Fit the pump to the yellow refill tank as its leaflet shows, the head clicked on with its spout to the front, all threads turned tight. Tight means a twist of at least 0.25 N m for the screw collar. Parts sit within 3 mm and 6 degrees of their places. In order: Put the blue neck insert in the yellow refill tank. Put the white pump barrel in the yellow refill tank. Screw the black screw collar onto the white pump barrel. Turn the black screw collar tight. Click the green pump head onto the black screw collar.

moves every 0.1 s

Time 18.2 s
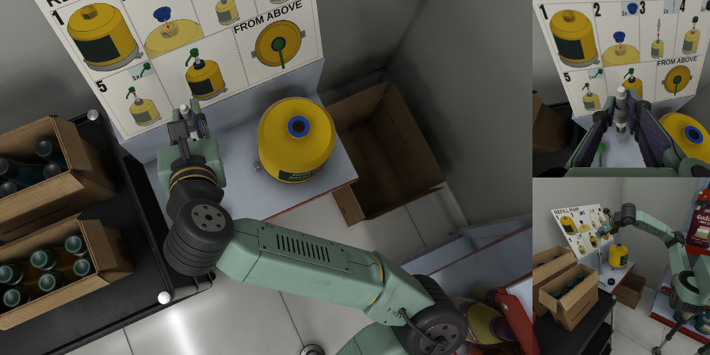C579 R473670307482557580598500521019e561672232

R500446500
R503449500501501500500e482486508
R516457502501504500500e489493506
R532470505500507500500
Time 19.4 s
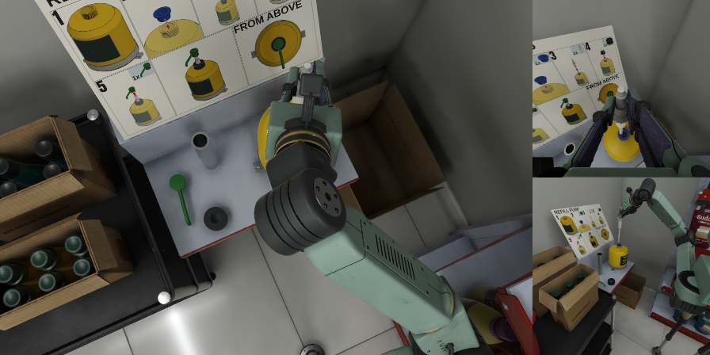C579 R517646313508557582599501489019e569668220

R507510501
hold
R500500500
hold
R500501500
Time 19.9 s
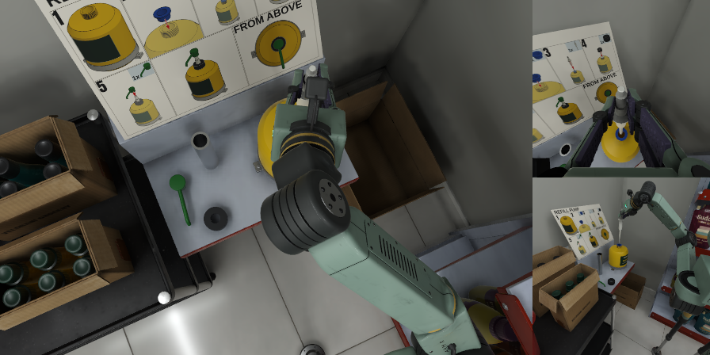C579 R519649313509557582599500489019e570669220

R500509500
R500520500
R501532500
R501542500
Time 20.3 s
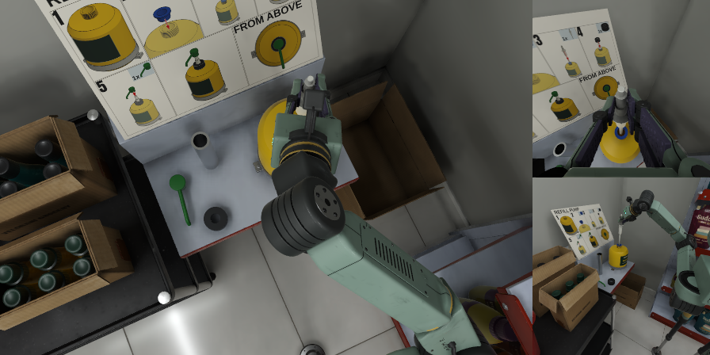C579 R519660313509557582599500489019e573674219

R500545500
R500541500499500500500e509527499
R500533499e505520500
R500525500
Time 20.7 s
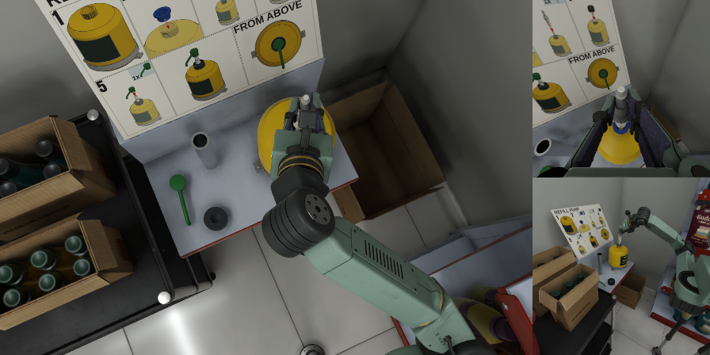C579 R519676313509557582599500489019e577685218

R500519500
R500519500
R500523500
R499528500
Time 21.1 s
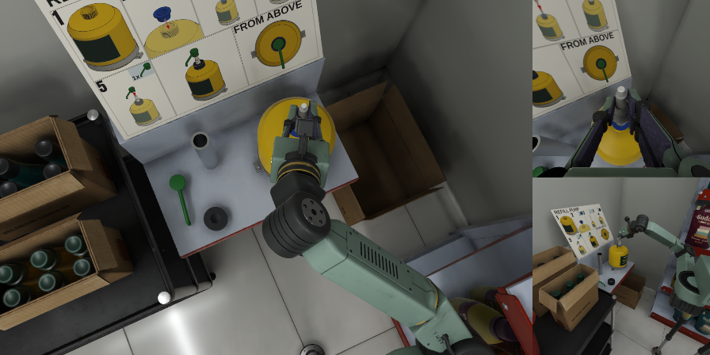C579 R519686313509557582599500489019e579691217

R499527500
R500522499
R500517499
R500511500
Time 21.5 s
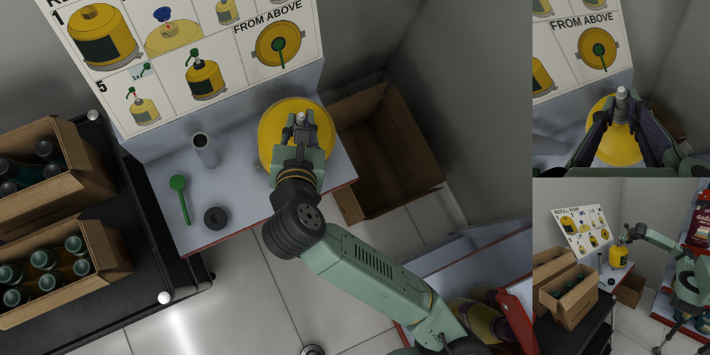C579 R519695313509557582599500489019e581697215

R500505500
R500502500
hold
hold
R500500500500500500515
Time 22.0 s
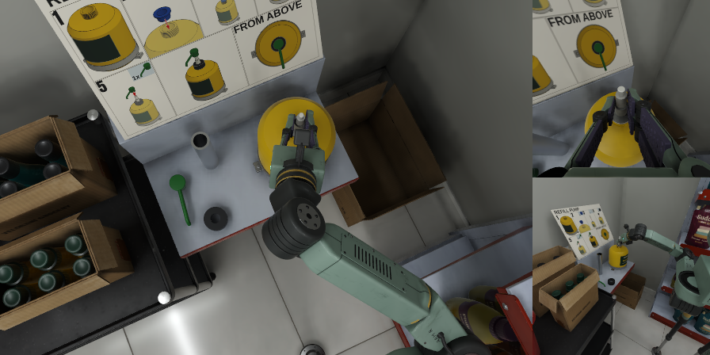C579 R519696313509557582599500489019e581697215

hold
hold
hold
hold
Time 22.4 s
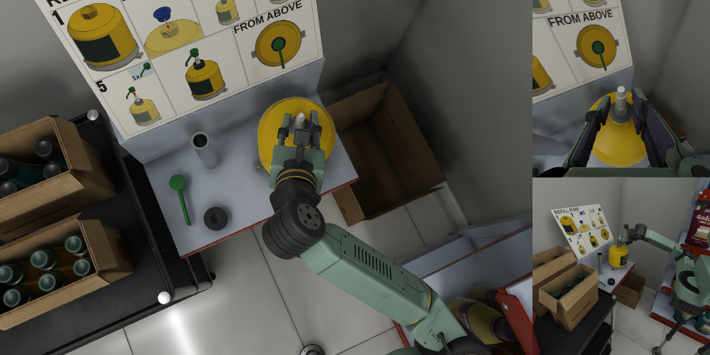C579 R519696313509557582599500489034e581697215

hold
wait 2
R499497491
R497495480
R493495473498497498500
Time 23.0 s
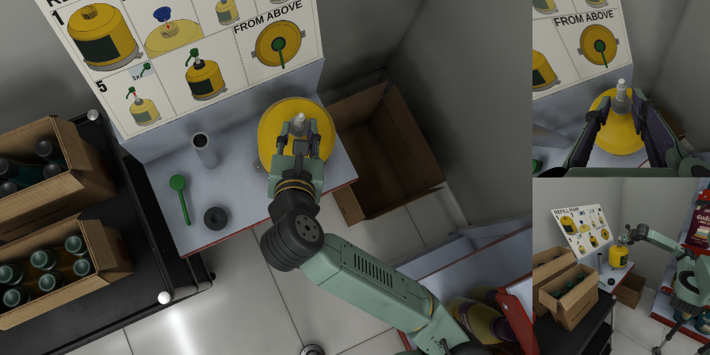C579 R518694307509557582599500489034e582697214

R488498471496492496500
R484504477493488495500
R483509485492486494500
R483511489492485493500
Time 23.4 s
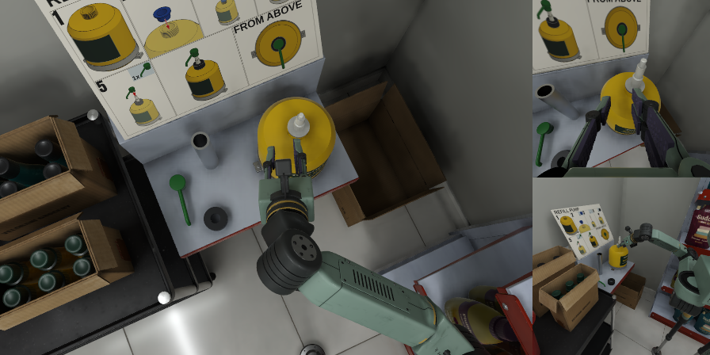C579 R511696298499565576599491508034e583696211

R484511490492485493500
R484511490492486493500
R483512490491485493500
R484512491491485494500
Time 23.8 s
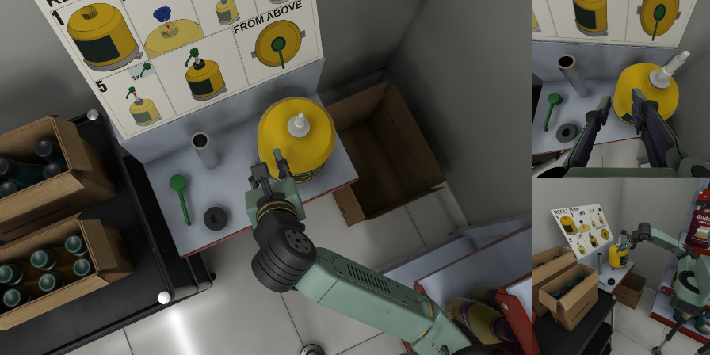C579 R504701294491574566593483532034e582695213

R484513491492485494504
R485514491492486493500
R485514490492485493505
R486514491492485494500
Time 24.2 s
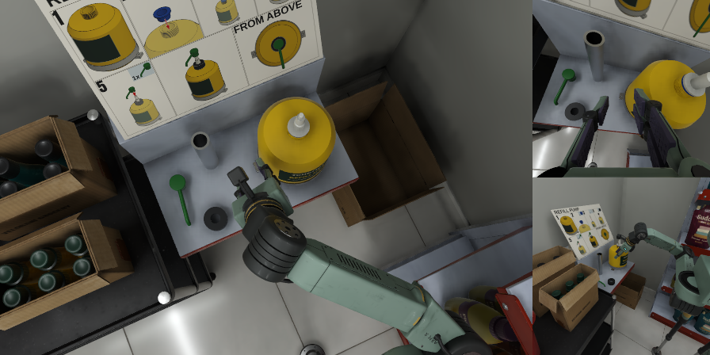C579 R497707290485583554582479554040e579694217

R486515491492486493503
R486515491492486493500
R487515492492486494504
R487515492492485493500
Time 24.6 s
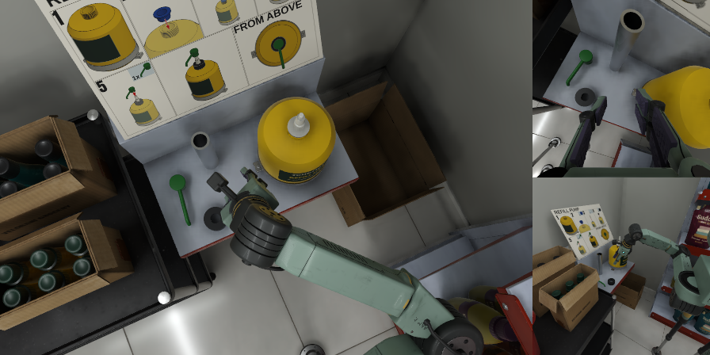C579 R492713286483589542568479570046e576694222

R488516492492485493504
R488516492492486494500
R488516492492486493505
R489516493492486493500
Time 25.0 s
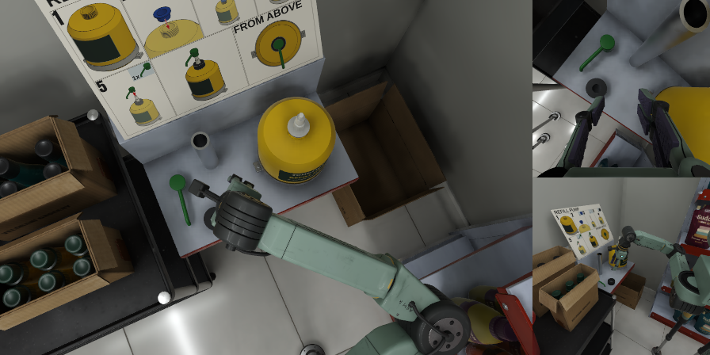C579 R486721282486596525545483588055e571693228

R488516492492485493505
R489516492492485493500
R489516492492486493505
R488517493492486494500e485492513
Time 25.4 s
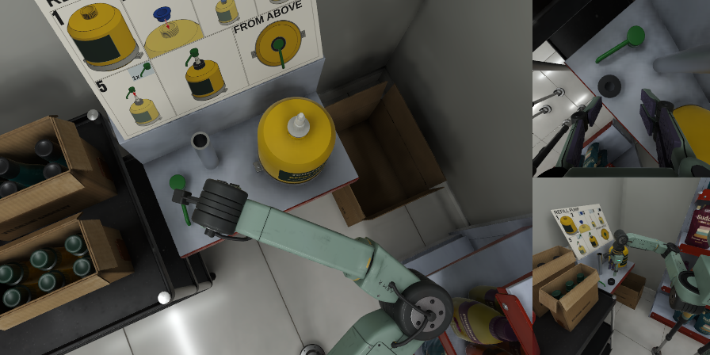C579 R481728279492599512526490596062e565693235

R488516493492486494505e485485511
R489515492493486494500
R491513494495489495500
R495508496497493497500
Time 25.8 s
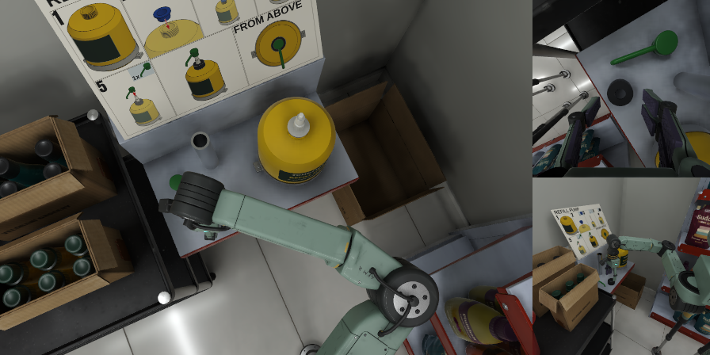C579 R476735276500600500504500600067e559690240

hold
R500500500
hold
hold
hold
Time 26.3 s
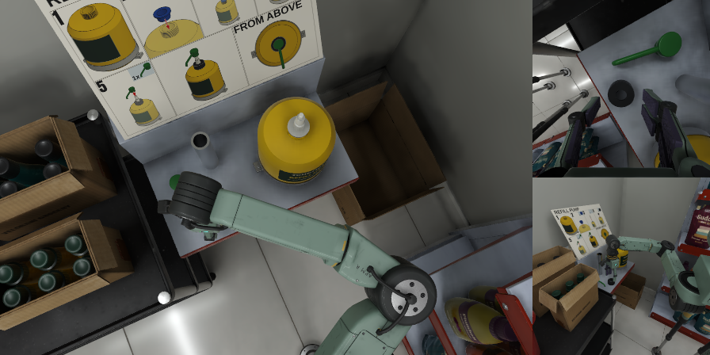C579 R476735276500600500503500600066e558690241

R500509500
R500518500
R500520500
R500517500
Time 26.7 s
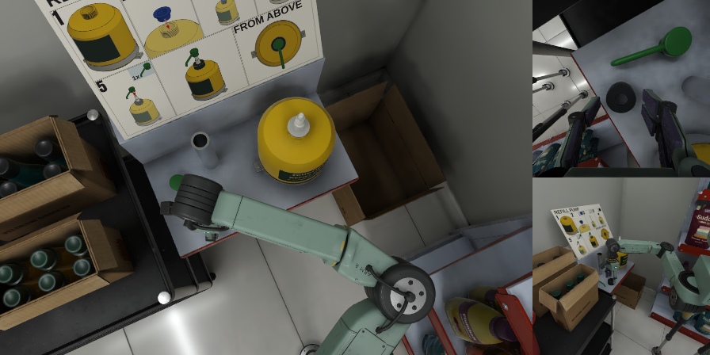C579 R476740276500600500504500600067e559693241

R500515500
R500513500
R500507500
hold
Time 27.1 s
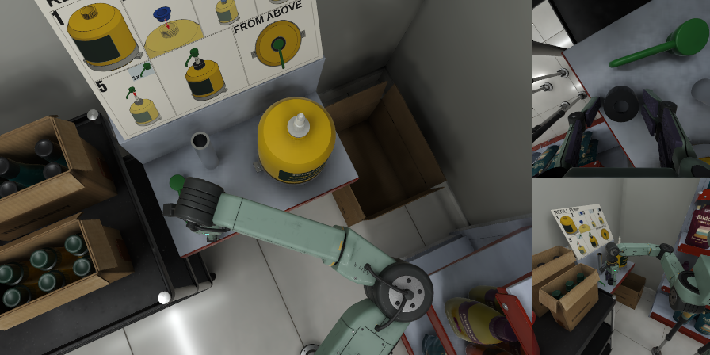C579 R476747276500600500503500600067e559695241

hold
R500500500500500500473
hold
hold
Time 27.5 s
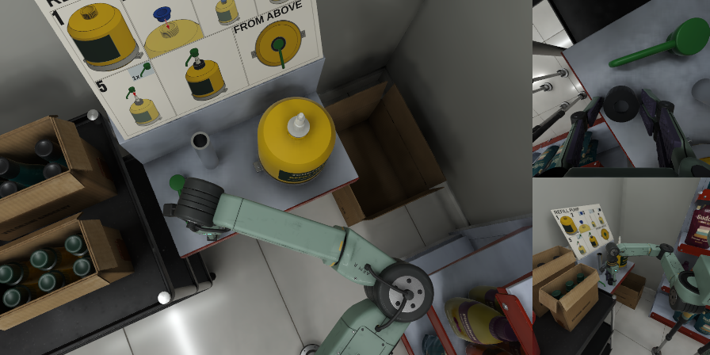C579 R476747276500600500504500600062e559695241

hold
hold
hold
hold
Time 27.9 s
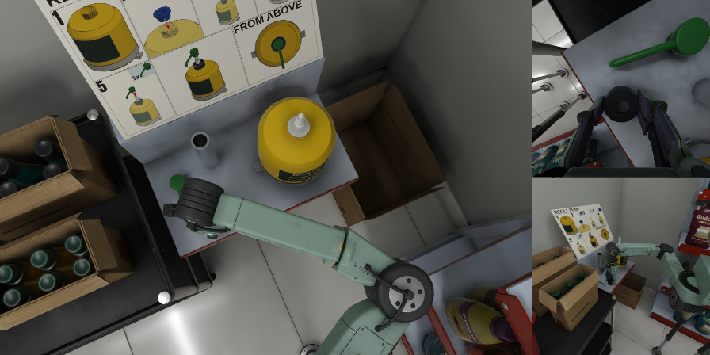C579 R476747276500600500504500600050e559695241

hold
R500498500
R500490500
R501480500
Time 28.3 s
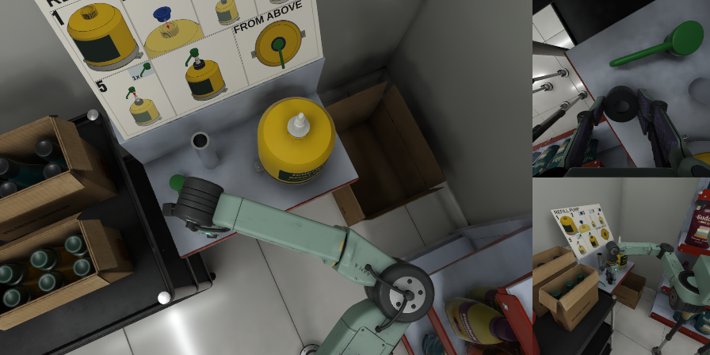C579 R476744276500600500504500600050e559694241

R503470502500497500500
R506464505499493500500e499475496
R509466509499488500500e500470493
R512473511500484500500e501479493
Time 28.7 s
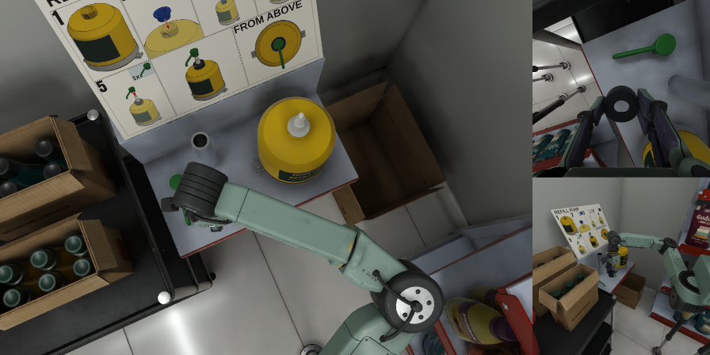C579 R479729279500600500490500599050e559685239

R513477512500482500500e501482493
R513479512500482499500e501481493
R513480511500483499500e500486495
R512481511500483500500
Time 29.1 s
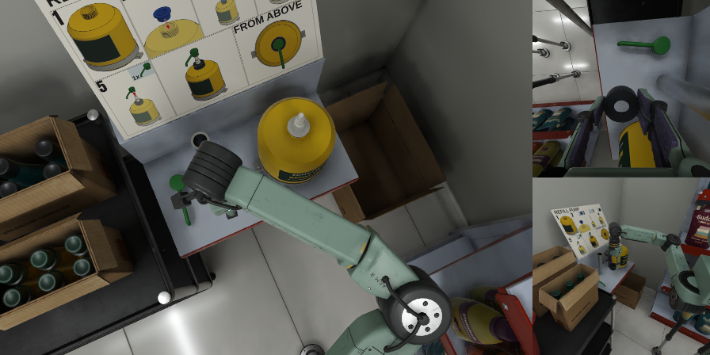C579 R485720284500600499464501593050e559678236

R512481511500482500500
R512480511500482500500
R511481510500483500500e498489497
R511482510500482499500e498482494
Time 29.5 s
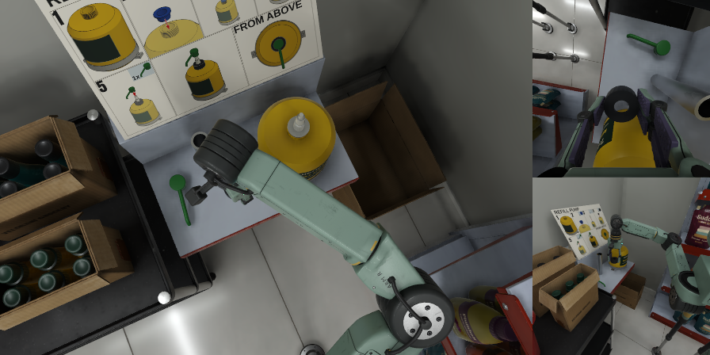C579 R490712288500600499442500582050e559675235

R512482511501482499500e498487496
R512481511501482500500
R511481510500483500500
R511481510500483500500
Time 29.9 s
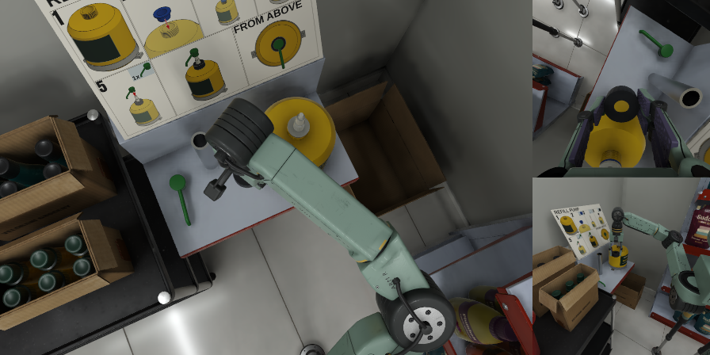C579 R495703293500600500420500560050e558672235

R512481511500482500500
R512482511500482499500
R512481511500482499500e494488498
R512481511500482500500e494483495
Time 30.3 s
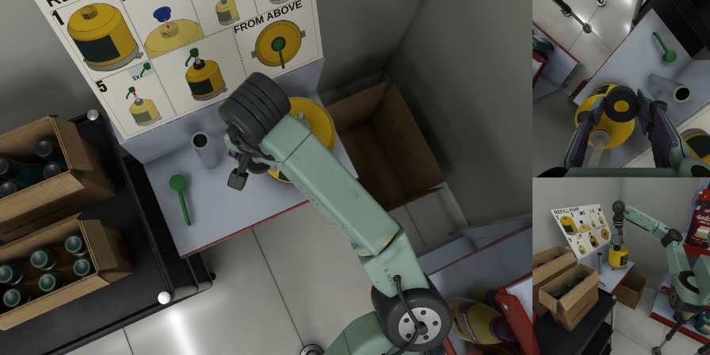C579 R500695297500600499408500539050e555669235

R512480511501483500500e493487498
R512480511501483499500e492493502
R513480511500482499500e491493503
R513480512500482500500e490490502
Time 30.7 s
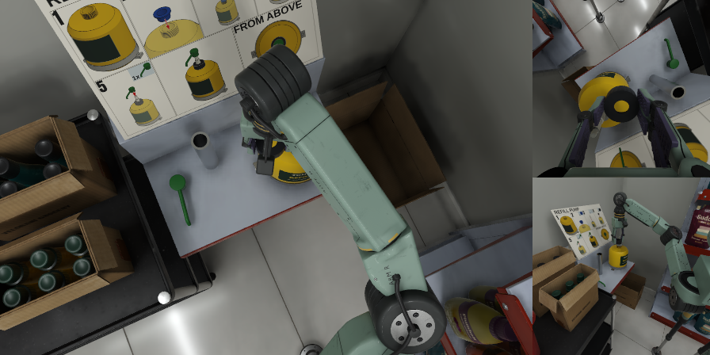C579 R507685303500600500400500510050e552665236

R515480514500482500500e488486500
R518482516501483499500e487484499
R523489521501486499500e487489502
R527499524501489500500e489495506
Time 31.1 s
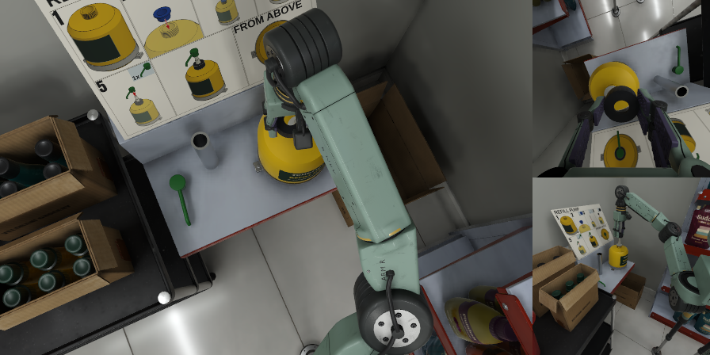C579 R514679310500600500401500488050e546659236

R519512518500494500500
R509521509
R503522502501499499500
R501519500
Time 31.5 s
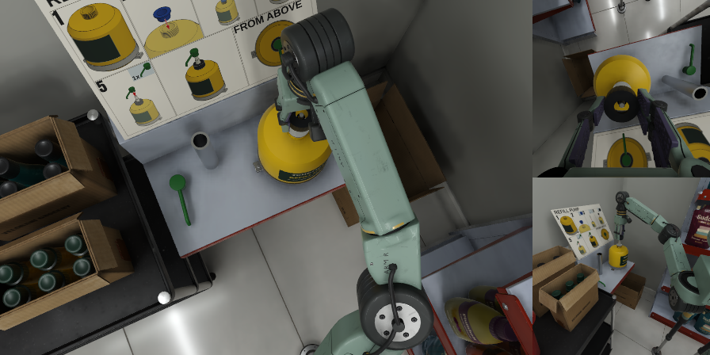C579 R519686315501600500402501482050e547662237

R500511500
hold
hold
hold
R499508500
